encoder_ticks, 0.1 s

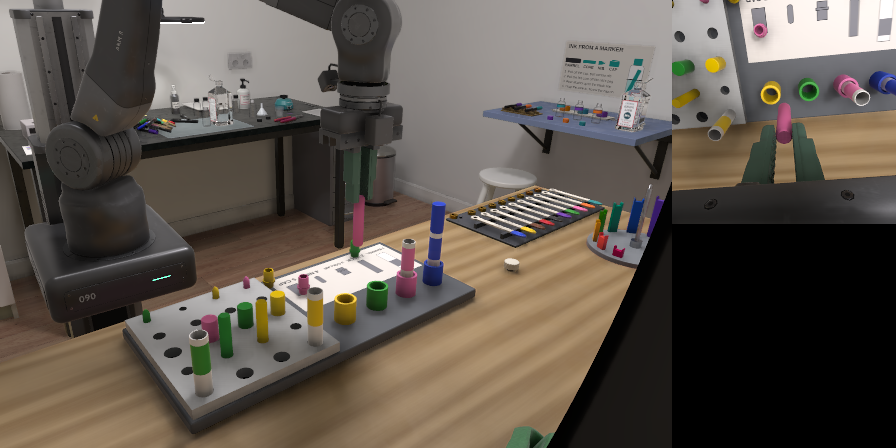R joints -38 32 77 0 71 35, 502 260 219, 0 -1 -100, -5 100 -1, 14. Torso joints 436. Camera 1061 -174 464, -75 53 -39, 57 82 1
1617,2411,2927,2044,2858,2446,14,436

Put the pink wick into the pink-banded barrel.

1564,2450,2863,2048,2881,2497,12,436
